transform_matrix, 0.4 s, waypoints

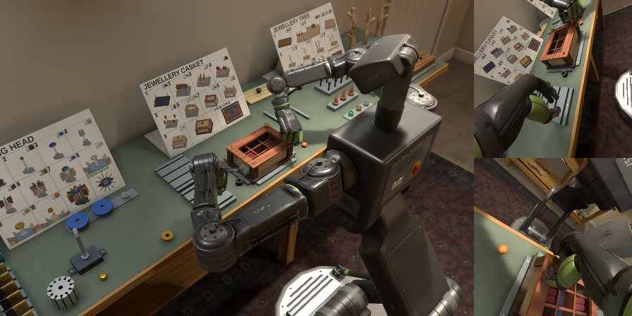R 414 -91 80, 6 9 -99, -99 11 -5, 14, tips 17 27 106, 17 67 108, 6 44 74, -10 40 66, -21 39 60. L 371 279 125, -1 -1 -100, -64 77 0, 13, tips 15 -33 124, 23 -61 125, 6 -61 126, -9 -40 66, -21 -39 59. Base. Camera -391 886 1125, 56 -50 -67, -67 -74 -1
right matrix: -0.108 -0.992 0.058 0.414 -0.990 0.113 0.090 -0.091 -0.096 -0.048 -0.994 0.080; gripper: 0.014; thumb: 0.017 0.027 0.106; index: 0.017 0.067 0.108; middle: 0.006 0.044 0.074; ring: -0.010 0.040 0.066; little: -0.021 0.039 0.060
left matrix: -0.766 -0.643 -0.008 0.371 -0.643 0.766 -0.010 0.279 0.012 -0.003 -1.000 0.125; gripper: 0.013; thumb: 0.015 -0.033 0.124; index: 0.023 -0.061 0.125; middle: 0.006 -0.061 0.126; ring: -0.009 -0.040 0.066; little: -0.021 -0.039 0.059
base: 0.000 0.000 0.000

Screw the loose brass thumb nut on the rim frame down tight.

right matrix: -0.337 -0.940 0.059 0.414 -0.935 0.342 0.091 -0.091 -0.106 -0.025 -0.994 0.080; gripper: 0.008; thumb: 0.017 0.027 0.107; index: 0.019 0.058 0.108; middle: 0.006 0.044 0.073
left matrix: -0.766 -0.643 -0.008 0.371 -0.643 0.766 -0.009 0.279 0.012 -0.002 -1.000 0.124; thumb: 0.015 -0.032 0.124; index: 0.024 -0.062 0.126; little: -0.021 -0.040 0.059
